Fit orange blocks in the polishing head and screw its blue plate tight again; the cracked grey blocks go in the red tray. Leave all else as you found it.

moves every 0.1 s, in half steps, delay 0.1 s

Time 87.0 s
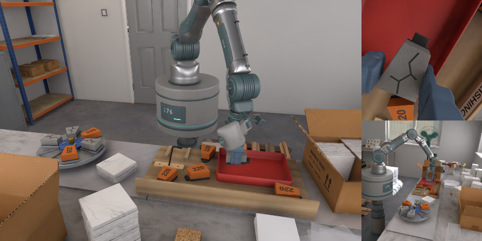C525 R545621426500600500499500400051e527489492

hold
hold
hold
R500500506
R499506510500502500500
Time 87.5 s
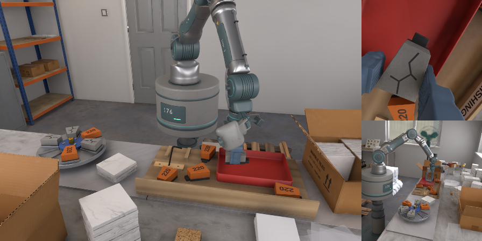C525 R545621426500600500499500400051e527489492

R499514510
R501522504
R499536502
R499546502
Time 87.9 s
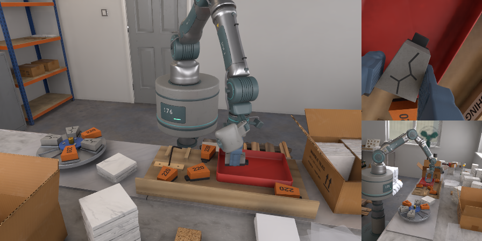C525 R545625427500600500498500400051e527492490

R499544502
R499528502
R499512504
hold
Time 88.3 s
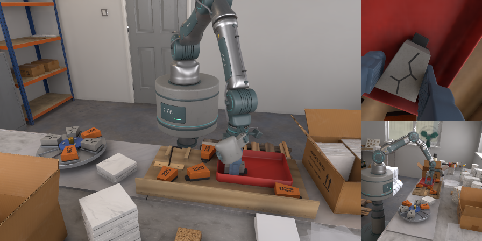C525 R545634427500600500498500400051e528496487

hold
hold
R499498502501500498510
R499496502501500498508
hold
